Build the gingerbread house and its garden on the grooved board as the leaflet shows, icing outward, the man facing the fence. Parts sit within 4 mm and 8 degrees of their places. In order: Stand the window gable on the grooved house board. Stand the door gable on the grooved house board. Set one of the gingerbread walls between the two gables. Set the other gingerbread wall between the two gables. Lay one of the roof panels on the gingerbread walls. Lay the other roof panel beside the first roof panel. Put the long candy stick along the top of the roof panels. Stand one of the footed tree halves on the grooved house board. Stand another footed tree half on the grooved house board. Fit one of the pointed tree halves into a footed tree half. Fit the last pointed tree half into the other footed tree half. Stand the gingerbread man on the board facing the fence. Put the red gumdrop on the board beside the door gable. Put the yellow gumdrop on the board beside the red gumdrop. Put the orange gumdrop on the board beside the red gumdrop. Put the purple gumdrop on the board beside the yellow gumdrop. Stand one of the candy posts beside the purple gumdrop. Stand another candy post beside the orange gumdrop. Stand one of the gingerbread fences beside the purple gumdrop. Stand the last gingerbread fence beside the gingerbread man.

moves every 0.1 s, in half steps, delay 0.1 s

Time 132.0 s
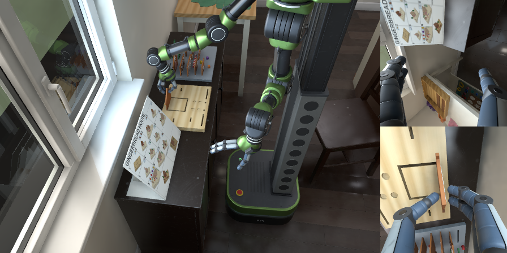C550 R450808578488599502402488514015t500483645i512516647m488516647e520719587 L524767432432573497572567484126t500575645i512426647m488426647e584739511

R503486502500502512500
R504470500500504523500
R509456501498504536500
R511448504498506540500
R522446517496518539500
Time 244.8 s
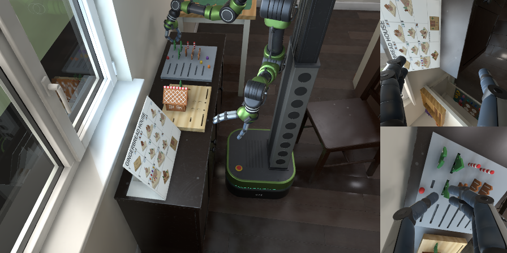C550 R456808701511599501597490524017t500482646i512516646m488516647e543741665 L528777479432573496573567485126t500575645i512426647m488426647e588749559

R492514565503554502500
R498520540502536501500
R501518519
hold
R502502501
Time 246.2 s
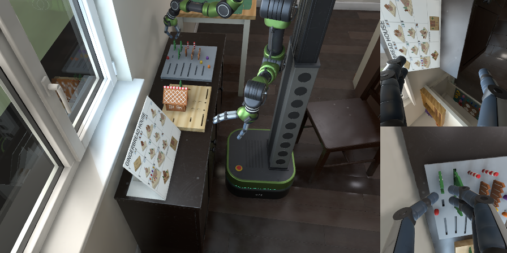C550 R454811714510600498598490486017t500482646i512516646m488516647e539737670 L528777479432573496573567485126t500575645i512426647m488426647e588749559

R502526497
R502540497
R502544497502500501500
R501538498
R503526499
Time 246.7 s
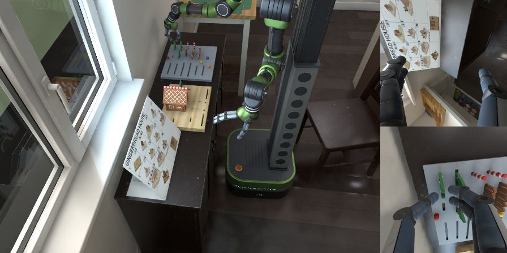C550 R454818714509600499599491486017t500482646i512516646m488516647e538736670 L528777479432573496573567485126t500575645i512426647m488426647e588749559

R503514499
hold
hold
Rt500505500i500496500m500495500
Rt500506500m500494500
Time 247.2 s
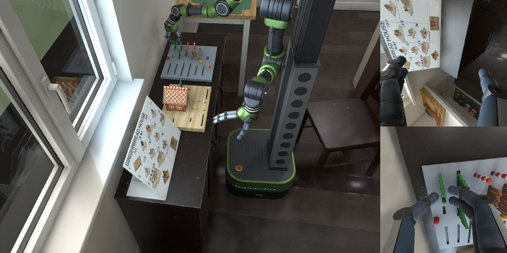C550 R454821714509600499599491486015t500483646i512516646m488515647e537735671 L528777479432573496573567485126t500575645i512426647m488426647e588749559

Rt500506500i500495500m500494500
Rt500506499i500495500m500494499
Rt500506500i500495500m500494500
Rt500501500i500495500m500499500
Rt500504498i500497499m500496498
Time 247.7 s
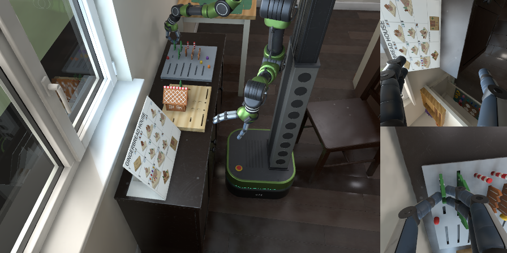C550 R454821714509600499599491486003t500490646i512510647m488510648e537735671 L528777479432573496573567485126t500575645i512426647m488426647e588749559

Rt500509495i500494497m500492496
Rt500514493i500492496m500489495
Ri500492496
Ri500492496m500489495
hold
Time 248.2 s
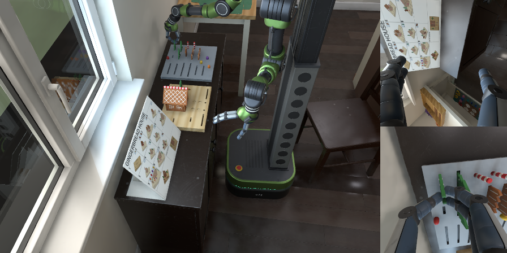C550 R454821714509600499599491486001t500491645i512509646m488509647e537735671 L528777479432573496573567485126t500575645i512426647m488426647e588749559

hold
R501480498
R502462497500498500500
R502444480502486501500
R502436460503470499500
R501436434504450500500
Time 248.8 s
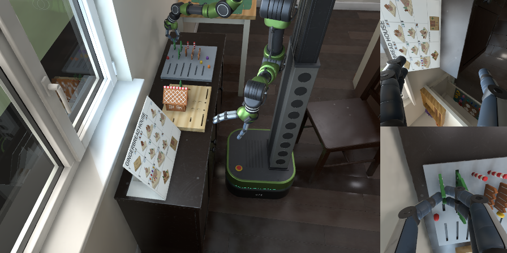C550 R454815713509600500599491489001t500491645i512509646m488509647e540738668 L528777479432573496573567485126t500575645i512426647m488426647e588749559

R502438413504434500500
R502442402504424500500
R500442396504420500500
R500444396504420500500
R502444397503420502500
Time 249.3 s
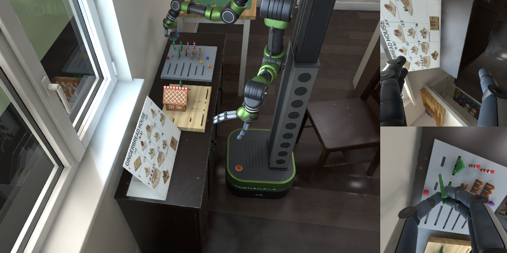C550 R454804697507599507595491530001t500491645i512509646m488509647e545742661 L528777479432573496573567485126t500575645i512426647m488426647e588749559

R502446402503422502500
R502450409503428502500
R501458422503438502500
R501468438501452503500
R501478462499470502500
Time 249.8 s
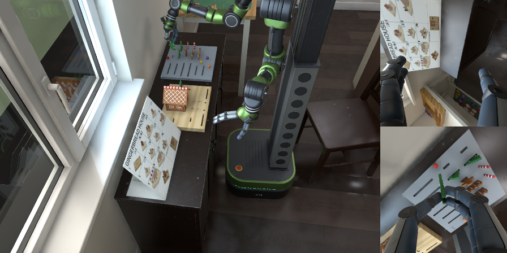C550 R454793677499599513564490576001t500491645i512509646m488509647e547745655 L528777479432573496573567485126t500575645i512426647m488426647e588749559

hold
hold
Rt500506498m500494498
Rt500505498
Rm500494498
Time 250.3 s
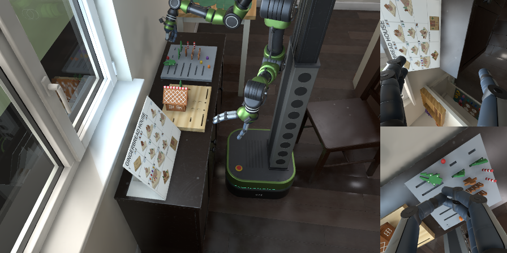C550 R454791673497599513556491582000t500497642i512505644m488504645e547745654 L528777479432573496573567485126t500575645i512426647m488426647e588749559

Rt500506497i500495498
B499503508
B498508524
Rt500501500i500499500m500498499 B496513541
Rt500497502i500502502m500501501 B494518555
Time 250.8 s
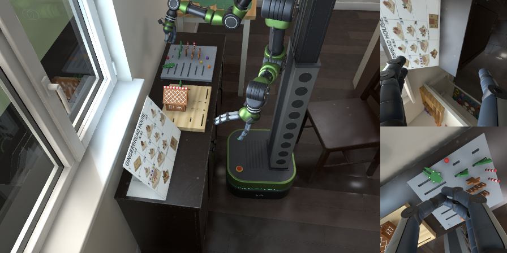C550 R451791666497599512553492585000t500497642i512505644m488504645e543745648 L534777475432573493573567488126t500575645i512426647m488426647e590749555

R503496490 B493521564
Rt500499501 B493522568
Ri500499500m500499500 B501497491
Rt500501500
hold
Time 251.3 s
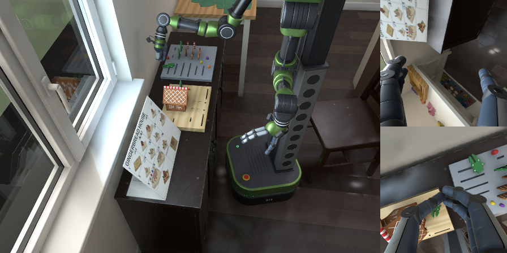C550 R446789637495599515543489589000t500495644i512506646m488505646e540745640 L549779456432573487573568498126t500575645i512426647m488426647e593749551

hold
Rm500498500
hold
Rt500501500m500498499
Ri500499500
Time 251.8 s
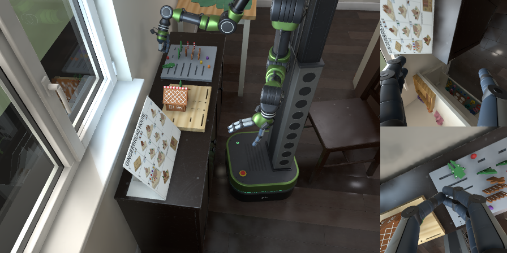C550 R445791646496599512545491589000t500495644i512506646m488504647e540745640 L545777464433573487574567495126t500575645i512426647m488426647e592749550

hold
hold
Ri500498499 B500500500
R502500501
hold
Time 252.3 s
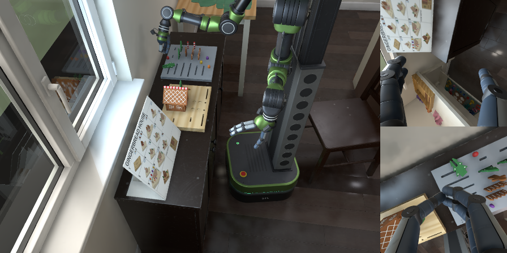C550 R445791646496599512545491589000t500495645i512506646m488504646e540745640 L545777464433573487574567495126t500575645i512426647m488426647e593749551

hold
hold
Ri500499500
Rt500493503i500507503m500507503
Rt500478507i500527507m500527507
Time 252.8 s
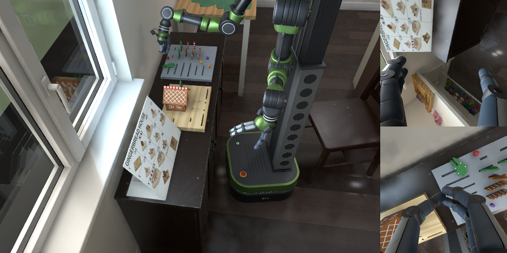C550 R445791645496599512545491589000t500495645i512506646m488504646e540745639 L546777463433573487574567496126t500575645i512426647m488426647e593749550

Rt500454507i500551505m500552505
Rt500445500i500554499m500553500
Rt500455495m500537496
Rt500472493i500523494m500523494
Ri500512496m500514495
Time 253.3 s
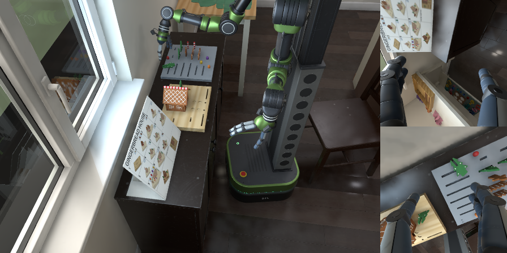C550 R445791645496599512545491589113t500434649i512565650m488563651e540745639 L546777463433573487574567495126t500575645i512426647m488426647e593749551

hold
R502498501500498500500t500501499i500499499m500501498
R503500502500488500500t500511499i500489499m500490499
R504504505500474500500t500511500m500488500
R507508508498454499500t500511500i500490500m500489500
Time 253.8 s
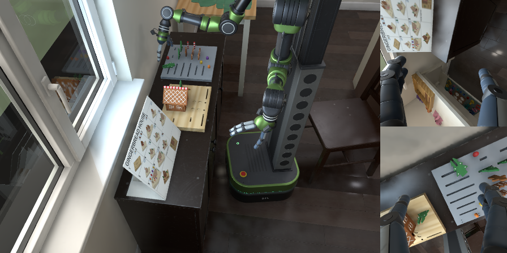C550 R445791645495599512542491591115t500433646i512565647m488566647e539745640 L546777463433573487574567495126t500575645i512426647m488426647e593749551

R509512512498438499500t500511500i500489500m500488500
R510516515498424499500t500511500i500488500m500488500
R509518517500416500500t500511500i500489500m500489500
R512518516504414509500t500511499i500489498m500488497
R515518518510416522500t500511495i500488493m500488493
